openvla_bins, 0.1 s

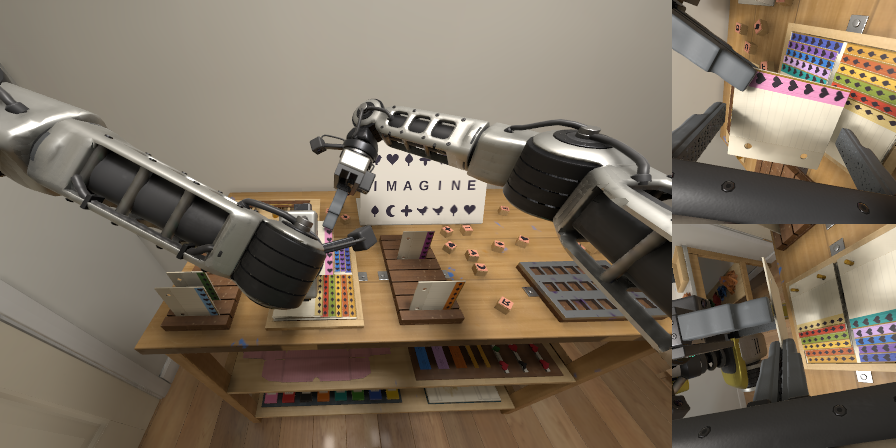R -11 -3 418, -39 92 -5, -2 5 100, 1. L -51 44 402, -2 5 100, 2 100 -5, 110. Base. Head -2 40. Camera 430, 0 -76 -65

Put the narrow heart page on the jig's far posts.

128 128 128 128 128 128 0 128 128 129 128 128 128 255 128 128 128 128 128
